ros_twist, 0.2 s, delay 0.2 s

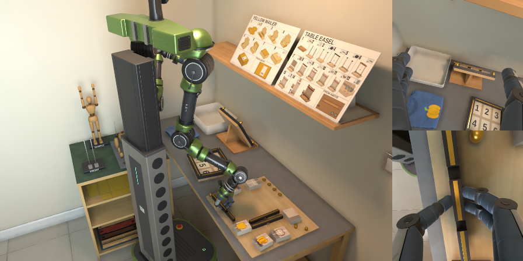R 130 -332 33, 5 20 -98, 97 -25 0, 11, tips 0 -14 145, 12 14 147, -12 15 146. L 474 323 580, 81 -18 -55, -14 -98 11, 126, tips 0 75 145, 12 -74 147, -12 -74 147. Base. Camera -790 -1274 1268, 54 67 -50, 77 -64 -3

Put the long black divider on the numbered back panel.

right_twist: {linear: {x: 0.111, y: -0.020, z: 0.049}, angular: {x: -0.02, y: -0.09, z: 0.87}}
right_gripper: {position: 0.000}
right_thumb: {thumb_x: 0.000, thumb_y: 0.000, thumb_z: 0.000}
right_index: {index_x: 0.000, index_y: 0.000, index_z: 0.000}
right_middle: {middle_x: 0.000, middle_y: 0.000, middle_z: 0.000}
left_twist: {linear: {x: 0.000, y: 0.000, z: 0.000}, angular: {x: 0.00, y: 0.00, z: 0.00}}
left_gripper: {position: 0.126}
left_thumb: {thumb_x: 0.000, thumb_y: 0.000, thumb_z: 0.000}
left_index: {index_x: 0.000, index_y: 0.000, index_z: 0.000}
left_middle: {middle_x: 0.000, middle_y: 0.000, middle_z: 0.000}
cmd_vel: {linear: {x: 0.000, y: 0.000}, angular: {z: 0.00}}
